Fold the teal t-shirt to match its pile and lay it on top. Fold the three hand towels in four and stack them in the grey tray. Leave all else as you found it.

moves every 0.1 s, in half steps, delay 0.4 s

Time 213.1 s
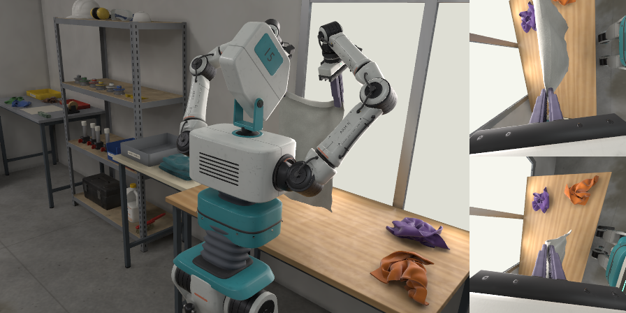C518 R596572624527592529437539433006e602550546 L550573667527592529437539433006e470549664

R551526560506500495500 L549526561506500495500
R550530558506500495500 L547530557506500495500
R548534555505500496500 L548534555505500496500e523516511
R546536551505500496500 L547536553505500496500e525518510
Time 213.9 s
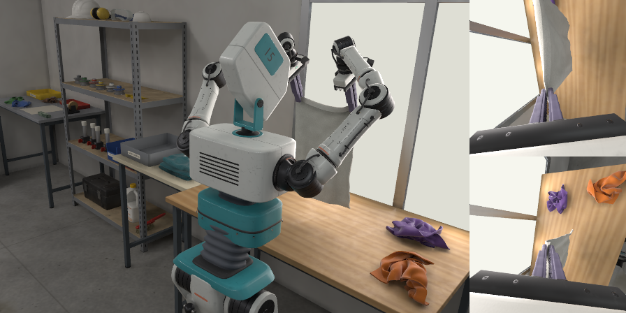C518 R617584650532588534440547436006e606557560 L571584693532588535440547436006e482557670

R524550528 L524548528503500496500
R515538517 L515536517
R503526501500500500500 L501528502500500500500
R490524487498500501500 L488524488498500501500
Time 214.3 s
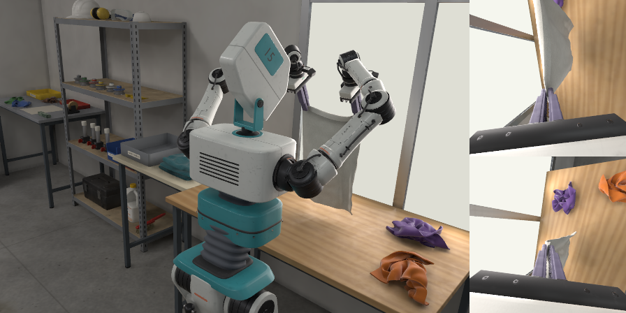C518 R625594658534587536441549437006e609562564 L579594701533587536440549437006e486561673

R478530477496500502500 L478530477497500504500
R470538470495500504500 L472538469495500504500
R468542466495500504500e510502475 L468542466495500504500
R468542466494500505500e509502476 L468542466494500505500
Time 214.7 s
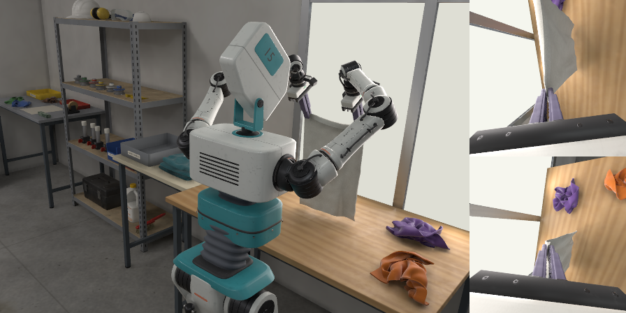C518 R627602661534587536441550437006e611566565 L582603704534587536441550437006e487565676

R468540466494500507500 L467542467494500505500
R468542466494500507500 L467542467494500505500
R468542466492500506500 L468542466493500508500
R468540464492500506500 L468540466493500508500e485502505
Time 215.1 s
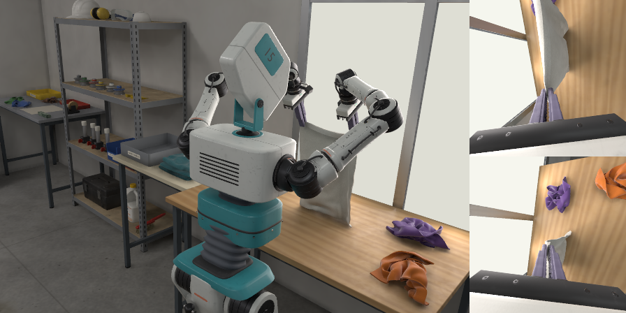C518 R620612653531589533439546435006e614567559 L575612696531589533439546435006e480567679

R468540464493500508500 L466540465493500508500
R466540465493500508500 L466540465492500506500
R466540465493500508500 L466540465492500506500
R468540464493500508500 L468540464493500508500
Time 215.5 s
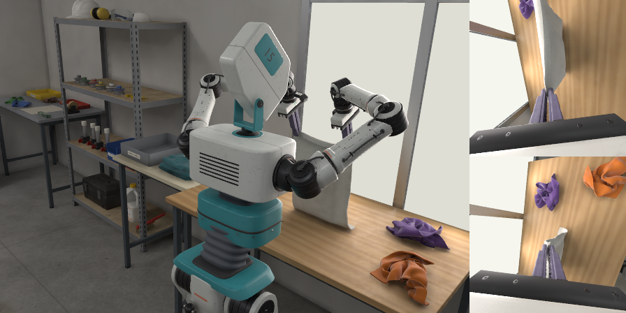C518 R613621646527592529437540433006e617569555 L568621689527592529437540433006e476568681

R468540464492500506500 L468540464493500508500
R468540464492500506500 L468540464493500508500
R466540465493500508500 L466540465493500508500
R466540465493500508500 L466540465493500508500e491506504
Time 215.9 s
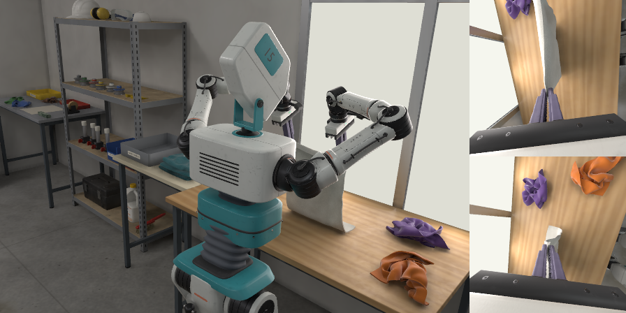C518 R606629639523594525435534431006e619570553 L561629682523594525436534431006e473570683

R468540464493500508500e504504494 L468540464492500506500e491506504
R469538468492500506500 L469536468492500506500e492508506
R482522480 L480522481
hold
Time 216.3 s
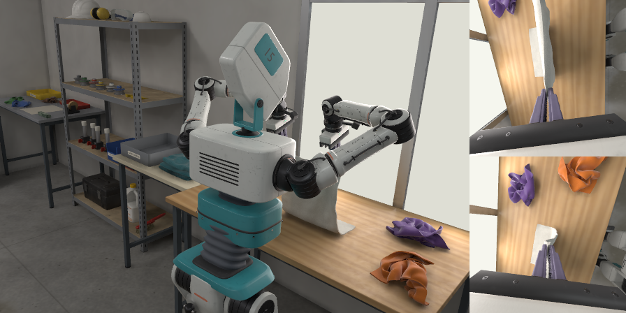C518 R599638631518596520434527430006e620573551 L554638675518596520434527430006e470572685

R500500500499500503500 L499502498499500503500
R500500500
hold
hold
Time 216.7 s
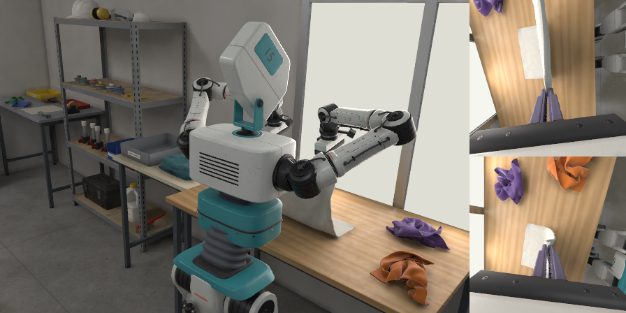C518 R594644626515598516433522429006e621573550 L548644669515598516433522429006e469573686

hold
hold
hold
hold
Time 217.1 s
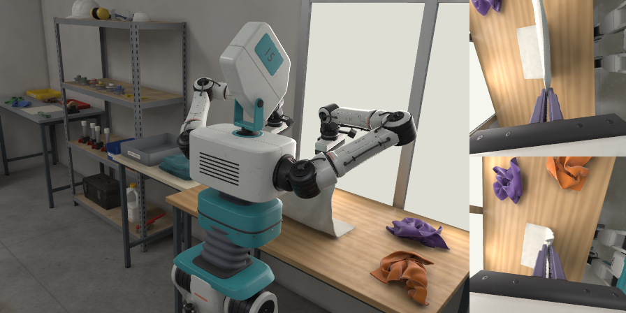C518 R594644626514598515433521429006e621574550 L548644669514598516433521429006e469573685

hold
hold
hold
hold
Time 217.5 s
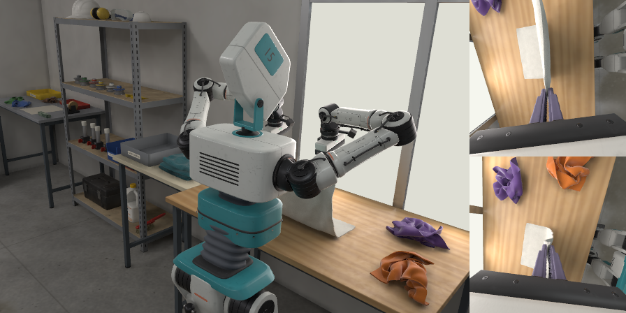C518 R594644626514598515433521429006e621574550 L548644669514598516433521429006e469573685

R486516485496500502500 L487516486496500502500
R472534469494500505500 L473534471494500505500
R466542465493500508500 L466542465493500508500
R468542464493500508500e504506498 L466540465493500508500
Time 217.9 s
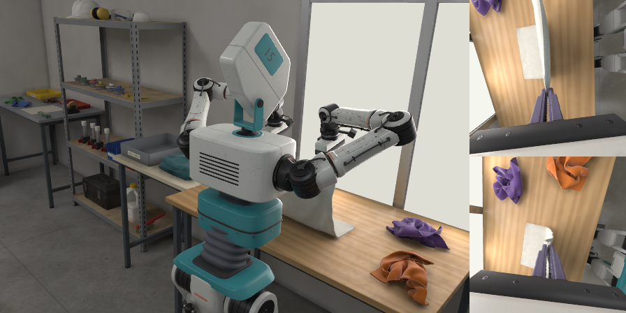C518 R594644626514598515433521429006e621574550 L548644669514598516433521429006e469573685

R468540464492500506500e489480496 L466540465492500506500
R466538465492500506500e475456499 L466540465492500506500
R466540465493500508500e469450499 L466540465493500508500
R468538466493500508500e469454504 L468538466493500508500
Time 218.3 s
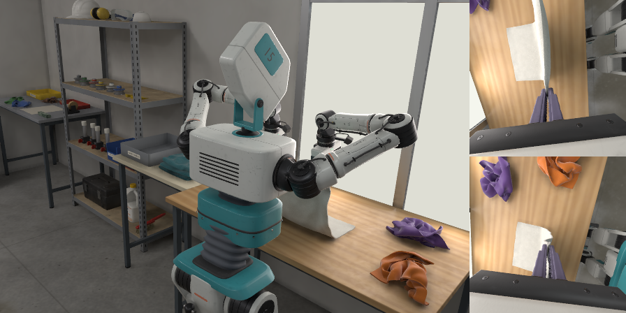C518 R587653619510599511432514428006e622576550 L542653662509599511432514428006e468576687

R476530472494500505500e475466508 L476532472494500505500
R482522482495500504500e484480508 L482524482495500504500
R496518497497500504500e495494509 L496518497495500504500
R511514510497500504500e503506512 L512514512
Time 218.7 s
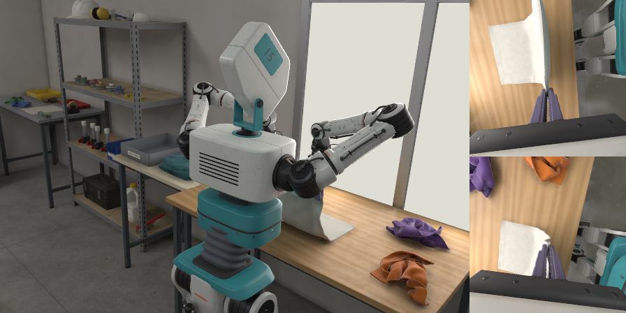C518 R580662611505600505432507427006e616566550 L535661654504600505432507427006e468579688

R524518522497500504500 L523518525496500502500
R528524531497500504500 L527524529497500504500
R532526534496500502500 L531526532497500504500
R531526532496500502500 L531526532
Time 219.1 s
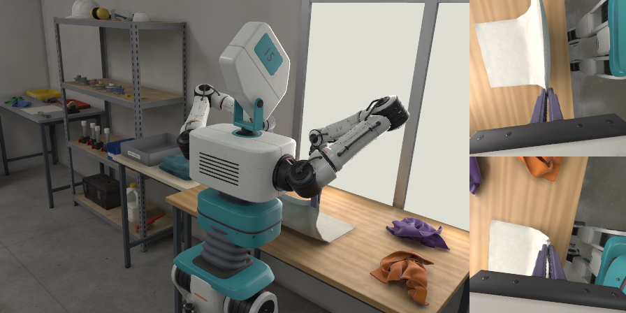C518 R579665609503600503432504427006e614563552 L533665653502600503432503427006e469580689

R531526532497500504500 L531526532496500502500e521514501
R531526532497500504500 L531524532497500504500
R531526532497500504500 L531526532497500504500
R531526532 L529528533496500502500
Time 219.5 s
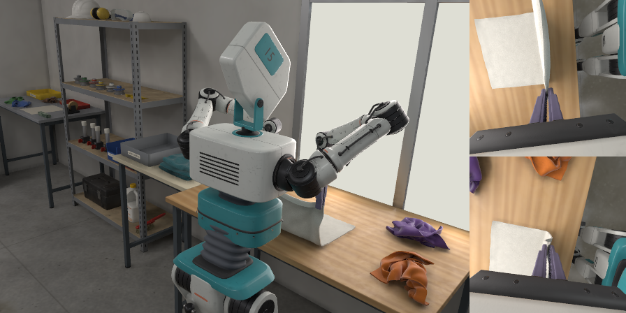C518 R585670616500600500432500427006e616568556 L539671659500600500432500427006e473584690

R528526531496500502500 L529528533496500502500
R528528531497500504500 L528528531497500504500
R530530530497500504500 L528530531497500504500
R529532528497500504500 L529532528497500504500
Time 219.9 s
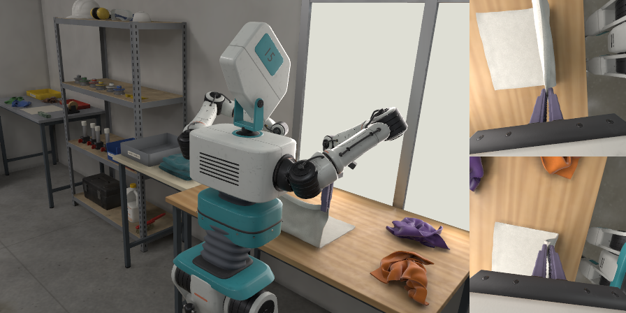C518 R592676623497600497432496427006e618574562 L546676666497600497432496427006e479588691

R526534527496500502500 L526532527496500502500
R524536528496500502500 L524534528496500502500
R524536526497500504500 L524536526497500504500
R523538525497500504500 L523538525497500504500
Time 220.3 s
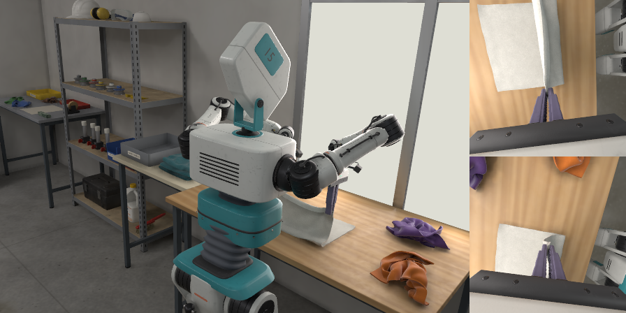C518 R598683630495600494432492427006e619580568 L552683673494600494432492427006e484594691

R525538524497500504500 L524540522497500504500
R522540523497500504500 L522540523
R519542522496500502500e499552521 L520542524496500502500
R518540520496500502500 L519540522497500504500
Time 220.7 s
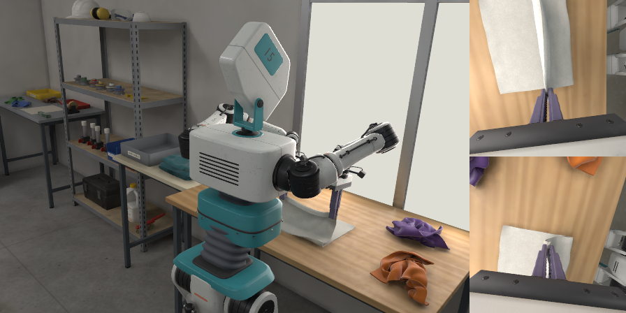C518 R604692636492599491432488428006e619590576 L558692680491599491432487428006e493602689

R517534516 L516534515499500503500
R512524512498500501500 L511524510498500501500
R505512506 L505512506
hold
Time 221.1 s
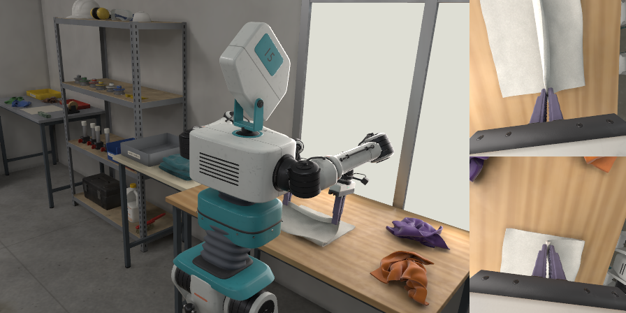C518 R608701641489599488433484428006e618601582 L563701685489599488432484428006e500610687

R499500498502500499500 L500500500502500499500
hold
R500500500
hold
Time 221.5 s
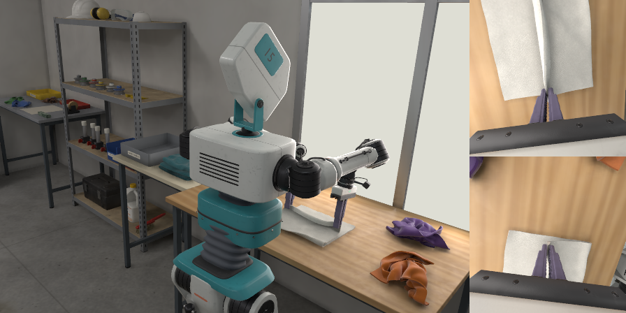C518 R610704643488598487433483428006e617605584 L564704686488598487432482428006e502613685

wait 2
R504494503502500499500 L504496503502500499500
R510490506504500498500 L511490508504500498500
R517486512505502496500 L519484513505500496500
R522484514506502493500 L524484517506502493500
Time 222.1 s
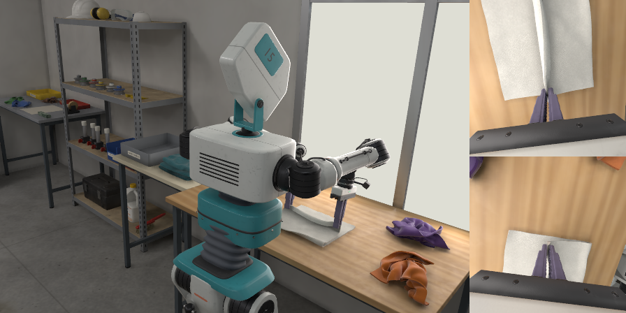C518 R610704643489599488433483428006e617604584 L564704686489599488432483428006e502613685

R523486516507502492500 L527486520507502492500
R525492515507502492500 L530492521508502494500
R526500517507502492500 L530500521508504494500
R526508517507504492500 L529510519507504492500
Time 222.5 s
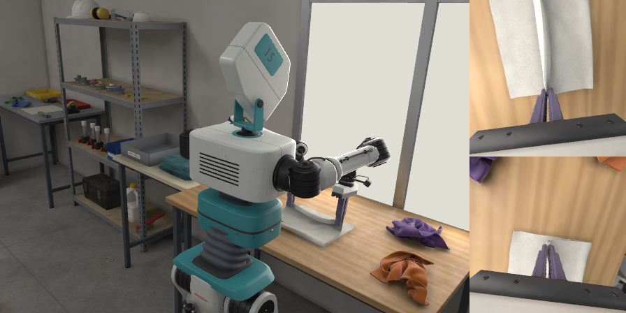C518 R613701645492599491432488428006e618602583 L568702689492599491431488428006e503611685

R520516515506504495500 L525516519507504492500
R519522513506504495500 L524520517506504495500
R519526511505504496500 L521526517505502496500
R516526510 L518528514503502496500
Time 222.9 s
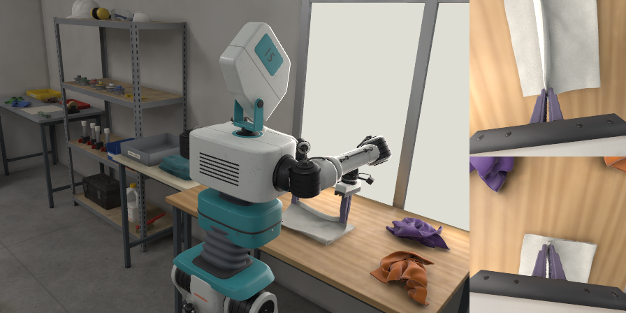C518 R619701649498600497430496429006e618602583 L574701693497600497430496429006e506612683

R511522510 L511522510
R508516507 L508516507
R504508503 L506508504
hold
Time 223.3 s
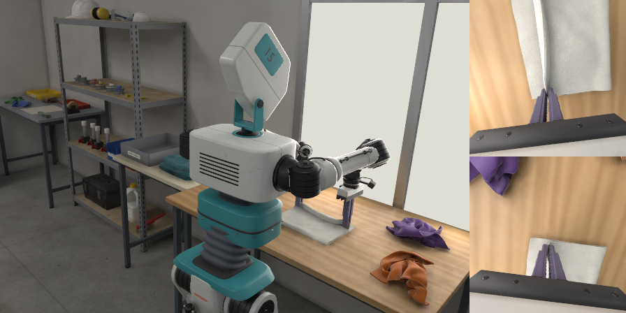C518 R623706651500600500428500431006e617605584 L579707697500600500428500431006e509616680

L500500500
hold
hold
hold
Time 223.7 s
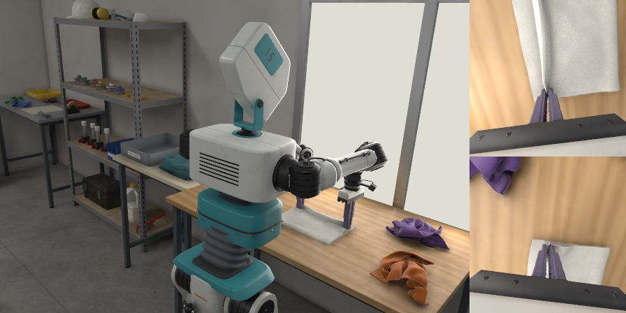C518 R623708652500600500428500431006e617607585 L580709698500600501428500431006e511618679

R504502503503500496506 L504500503502500499506
R508500507505500496527 L508498507505500496528
R512498512507500492500e505500496 L511498510507500492500
R515498513508500489540 L513498514509500491540
R513498514508500489531 L514496515509500491532
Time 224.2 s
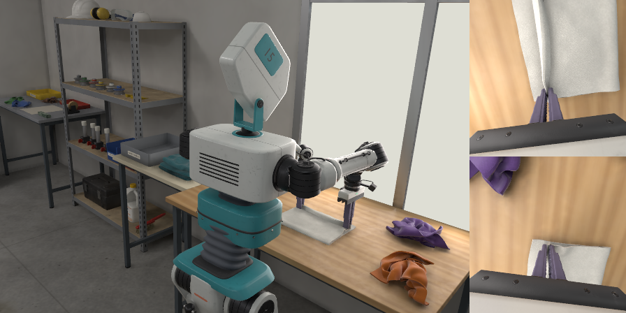C518 R623708652500600500428500431006e617607585 L580709698500600501428501431006e511618679

R515496513509500491518e506500490 L513494514508500489518
R510494513507500492500 L511494510506500490500e493486508
R508496507506500495500 L508496507504500494500
R505496506 L504498505503500496500
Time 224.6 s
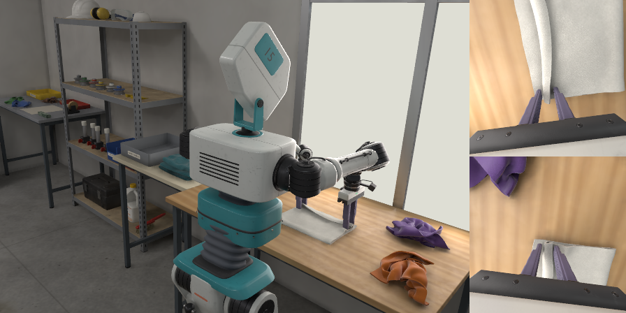C518 R626708654506600506428509431052e618606584 L583708700506600507428509431052e509616680

L501500502502500499500
R498500501
hold
hold
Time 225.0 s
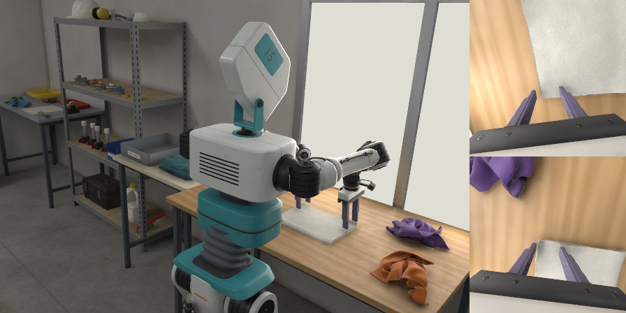C518 R628707657511599511429516432061e618606583 L585707702511599510429515432060e508614681

hold
R497484495501494497500 L503486496500492500500
R493468490501484493500 L506468493499484498500
R490458483502476490500 L509458487497476495500
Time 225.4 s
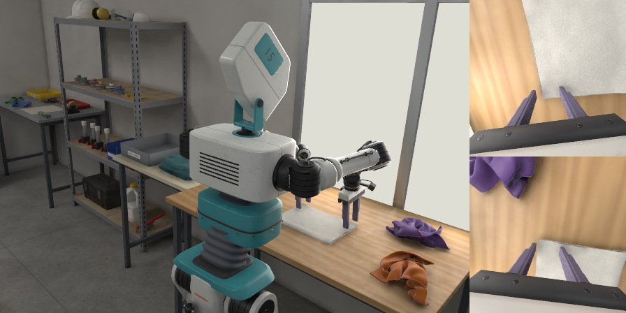C518 R628707657511599511429516432060e618606583 L585707703512599511429516432060e508614681

R484460476502470490500e516468464 L513460485497470495500
R481470474499468489500e519484460 L515470484497468495500
R477480475499466489500e514488469 L517484485497466495500
R475488476499466489500 L515492489497466495500
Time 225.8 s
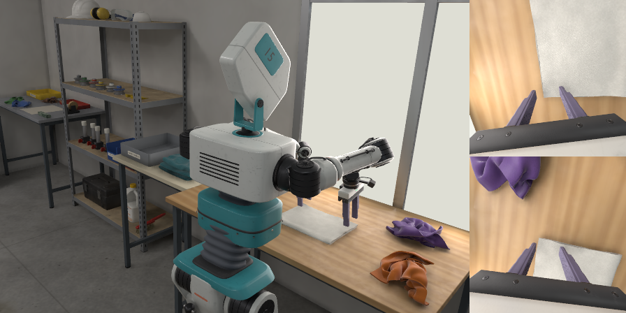C518 R627701655515598514437520425061e620600579 L586701701512599512437517424060e508611682

R472490478499468489500e508490479 L513492490497466493500
R470490479498468487500e508500480 L515492490497466493500
R468490480497466488500 L515494490497468495500
R467492482497468488500 L514494491497468495500
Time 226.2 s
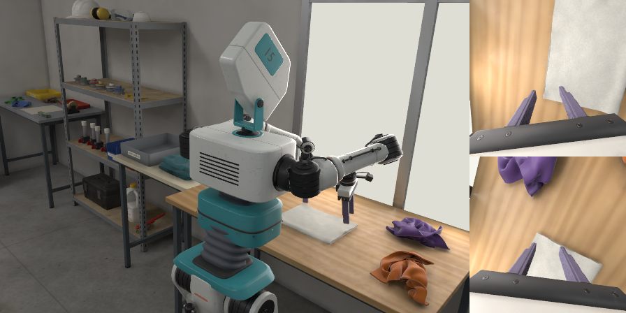C518 R623696650518597518458524413061e623597573 L589697698513598513456517412060e509608681

R464492484497468488500 L514494491497466493500
R459494488497468488500 L515496490495466494500
R458496491496468486500 L515496490496466495500
R459498493494468487500 L515498490496466495500
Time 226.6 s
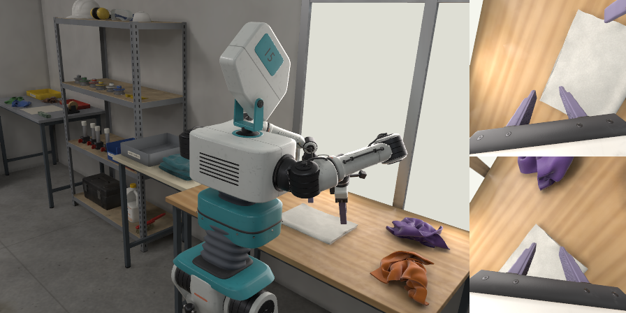C518 R616694645522595522483526405061e624595568 L592696696514598514481517403060e511607679

R460498495493468490500 L515498490495466494500
R459498497493468490500e484484523 L517500490495466494500
R461500501494468487500 L520502486496466495500
R458506509492466488500 L521506483496466495500
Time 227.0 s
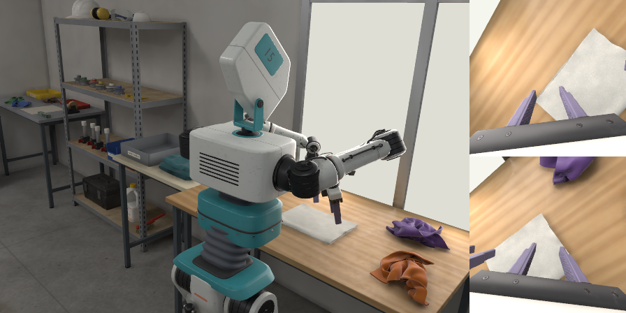C518 R606693642526593526513523404061e623592570 L596694694514598515511513402060e515607676

R455514512493466490500 L522510481495466494500
R451520519493468490500 L524516480495466494500
R448522520492468488500e464506555 L525520477496466495503
R446526526492468488500e459506557 L526524475496466495500
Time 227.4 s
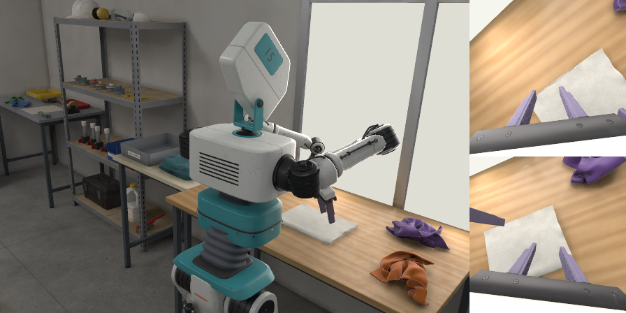C518 R597693643528592527539515409061e619589576 L600695691514598515537509407060e519608672

R447528528491470491500 L526526475496468495500
R457524525492476493500 L523522478497474495500
R468518517496482495500 L516516483498482496503
R482510509499490498500 L509506491499490498500
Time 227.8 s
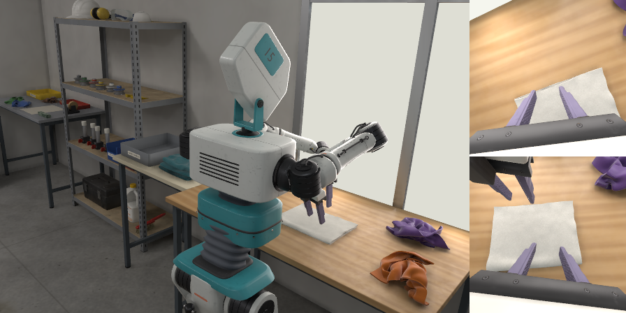C518 R586698647529591529561506421061e611591588 L606699686514598515560503420060e524613666

L504502498
R500500500500500500500
hold
hold
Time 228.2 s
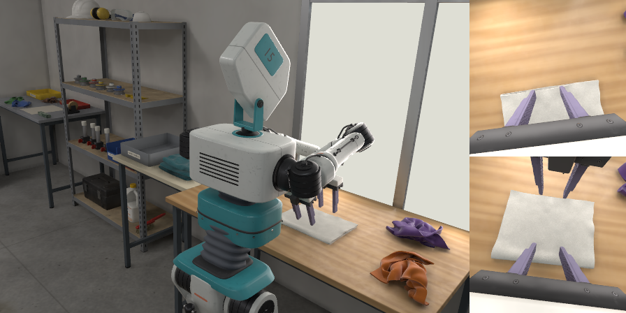C518 R578702651529591529572500430061e606594595 L609703682514598515572500430063e528617661

hold
R497512499 L500512500
R494526496500502500500 L498526501500502500500
R491532495 L498532501
R491528495500502500500 L500530500500502500500
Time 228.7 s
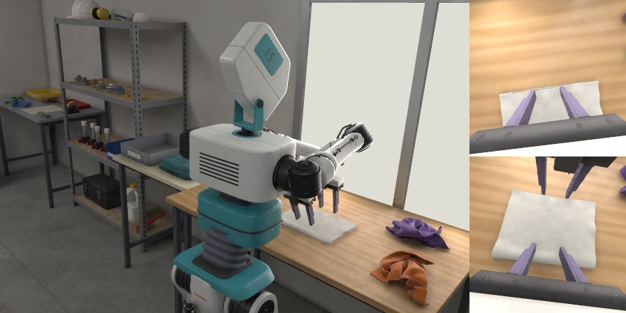C518 R578702651529591529572500430061e605594595 L609703682514598515572500430063e528617661

R494518496 L499518498
L499506498500500500497
L500502500500500500496
L500502500500500500509
